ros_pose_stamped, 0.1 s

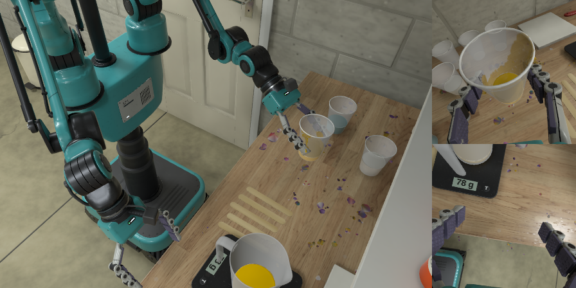R 631 -481 121, 50 0 -87, -1 -100 -1, 116. L 778 -33 185, 84 -23 -49, -26 -97 0, 66. Camera 908 -674 844, -37 56 -74, 83 55 0
right_pose: {position: {x: 0.6310, y: -0.4810, z: 0.1215}, orientation: {x: -0.966, y: 0.006, z: -0.259, w: 0.001}}
right_gripper: {position: 0.1160}
left_pose: {position: {x: 0.7775, y: -0.0325, z: 0.1846}, orientation: {x: 0.856, y: -0.113, z: 0.500, w: 0.068}}
left_gripper: {position: 0.0663}

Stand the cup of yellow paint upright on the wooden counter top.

right_pose: {position: {x: 0.6310, y: -0.4811, z: 0.1214}, orientation: {x: -0.966, y: 0.006, z: -0.259, w: 0.001}}
left_pose: {position: {x: 0.7485, y: 0.0317, z: 0.1559}, orientation: {x: 0.861, y: -0.081, z: 0.499, w: 0.045}}
left_gripper: {position: 0.0642}
